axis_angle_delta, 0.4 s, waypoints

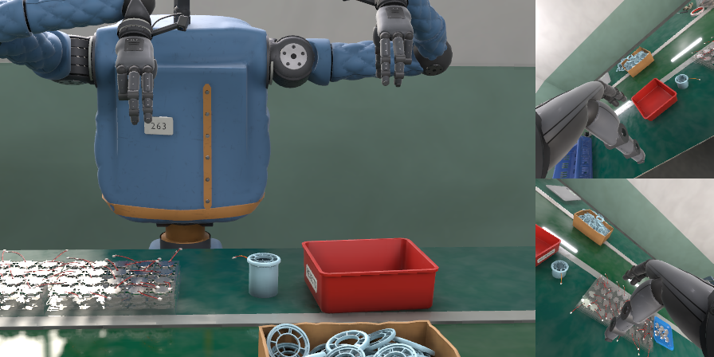R 483 -55 311, 1 2 -100, 100 -1 1, 95, tips 17 -9 123, 29 101 125, 6 103 125, -13 40 67. L 394 408 369, 0 0 -100, -100 0 0, 96, tips 17 10 123, 29 -101 125, 6 -103 125, -13 -40 67. Camera 1980 71 549, -97 7 -24, 6 100 1

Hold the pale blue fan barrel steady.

right position: 0.6 3.7 -4.3; rotation: 0.84 -0.25 -0.47 11.8; gripper: 7.8; thumb: 0.0 0.8 0.1; index: 0.0 -0.8 0.0; middle: 0.0 -0.9 0.0; ring: 0.0 0.0 0.1
left position: 2.4 2.9 -7.2; rotation: 0.07 0.00 -1.00 2.6; gripper: 7.6; thumb: 0.0 -1.1 0.2; index: -0.1 0.9 0.0; middle: 0.0 1.1 0.0; ring: 0.0 0.0 0.0
